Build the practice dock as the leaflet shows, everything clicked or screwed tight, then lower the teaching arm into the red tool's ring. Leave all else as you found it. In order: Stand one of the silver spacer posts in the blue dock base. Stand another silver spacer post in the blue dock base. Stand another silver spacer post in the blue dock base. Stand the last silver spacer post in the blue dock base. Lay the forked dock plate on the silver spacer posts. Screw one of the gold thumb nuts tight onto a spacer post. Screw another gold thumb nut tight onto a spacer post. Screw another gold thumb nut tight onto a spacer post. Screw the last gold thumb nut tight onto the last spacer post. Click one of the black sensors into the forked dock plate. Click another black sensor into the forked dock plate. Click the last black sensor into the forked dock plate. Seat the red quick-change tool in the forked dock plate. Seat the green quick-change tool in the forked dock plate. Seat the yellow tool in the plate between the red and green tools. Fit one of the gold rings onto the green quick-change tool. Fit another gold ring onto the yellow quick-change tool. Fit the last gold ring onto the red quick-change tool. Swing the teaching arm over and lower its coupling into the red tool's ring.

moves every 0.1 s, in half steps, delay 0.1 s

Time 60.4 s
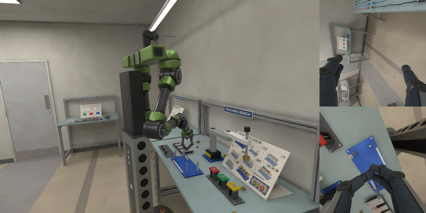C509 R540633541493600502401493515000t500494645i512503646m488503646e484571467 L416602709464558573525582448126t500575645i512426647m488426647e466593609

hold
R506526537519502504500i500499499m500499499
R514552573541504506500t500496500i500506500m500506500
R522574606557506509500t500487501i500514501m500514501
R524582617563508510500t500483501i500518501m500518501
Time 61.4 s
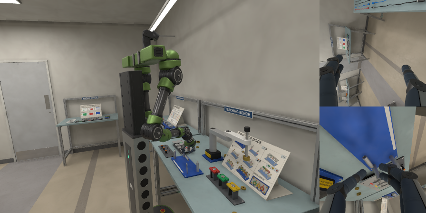C509 R547656574487581557403477512028t500477646i512522646m488522647e481580485 L416602709464558573525582448126t500575645i512426647m488426647e466593609

R514562559535504505500
R507542532
R503522515510502500500
hold
hold
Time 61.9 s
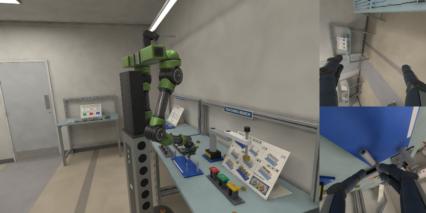C509 R549664582487571570404473510028t500477646i512522646m488522647e484583490 L416602709464558573525582448126t500575645i512426647m488426647e466593609

hold
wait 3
R500502500
hold
hold
hold
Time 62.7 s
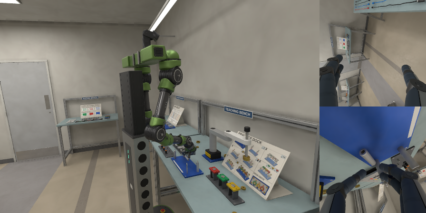C509 R549664582487571570404473510028t500477646i512522646m488522647e484583490 L416602709464558573525582448126t500575645i512426647m488426647e466593609

R499516498
R499534498
R499546498
R501548497
R501534497
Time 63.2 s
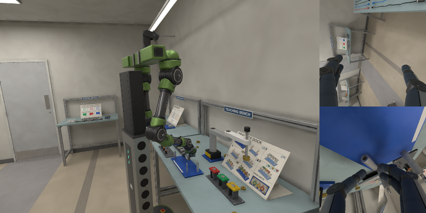C509 R548670582487571570404473510028t500477646i512522646m488522647e486584491 L416602709464558573525582448126t500575645i512426647m488426647e466593609

hold
R500506500
hold
Rt500498500
hold
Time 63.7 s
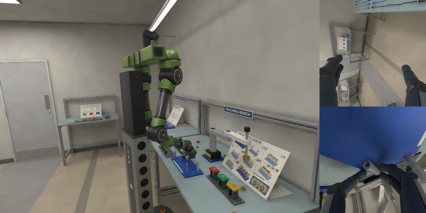C509 R549672582488570570404474510027t500478645i512522646m488522647e486585492 L416602709464558573525582448126t500575645i512426647m488426647e467593609

Rt500504500i500496500m500495500
hold
Ri500496500m500495500
Rt500504500i500496500m500495500
R499502498t500504500i500496500m500495500
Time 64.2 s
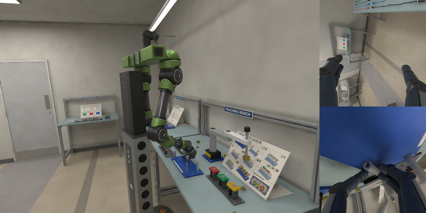C509 R549672582488571570404474510018t500483645i512518646m488517647e487585492 L416602709464558573525582448126t500575645i512426647m488426647e467593609

Ri500496500m500495500
Rt500504501i500496500m500495500
Rt500504501i500495500m500495500
Rt500499500i500501500m500498500
Rt500504498i500496499m500496498
Rt500508496i500493497m500492497
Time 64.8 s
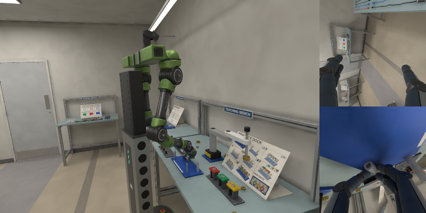C509 R549673582487571570404473510011t500486646i512515647m488512647e487585492 L416602709464558573525582448126t500575645i512426647m488426647e466593609

Rt500513494i500490496m500490495
Rt500508497i500494498m500493497
Rm500493497
Rt500506498i500493497
hold
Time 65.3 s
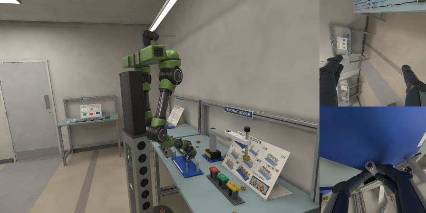C509 R548673582487571570404473510008t500488644i512515647m488512647e487585492 L416602709464558573525582448126t500575645i512426647m488426647e466593609

hold
hold
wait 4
R500492500
R500474500
R500458500
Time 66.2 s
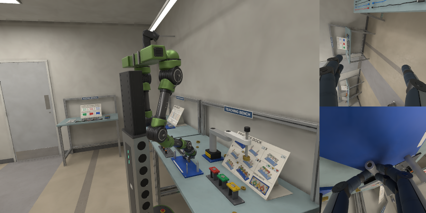C509 R549672582487571570404473510008t500488645i512515646m488511646e486585492 L416602709464558573525582448126t500575645i512426647m488426647e466593609

R500448500
R499454498i500490496m500499500
R499470498t500506498m500501501
hold
hold
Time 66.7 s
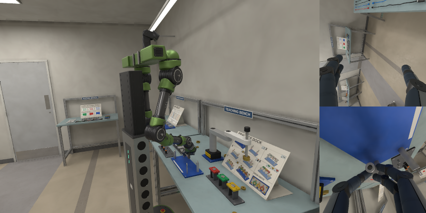C509 R548664582488571570404474510005t500488644i512515646m488506645e484583489 L416602709464558573525582448126t500575645i512426647m488426647e466593609

hold
hold
R503490498489490498500
R505480494478478496500
R509474492467468491500
R506476491466464489500
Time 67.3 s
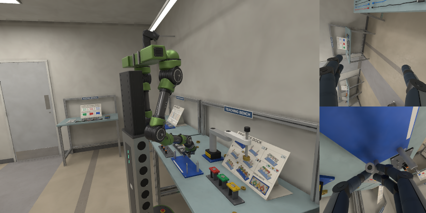C509 R549662582484575564403475505005t500488645i512515646m488507645e485584491 L416602709464558573525582448126t500575645i512426647m488426647e466593609

R503480491465462488500
R500482493465462485500
R498484494466462482500
R497486495468462481500
R497486495469462480500
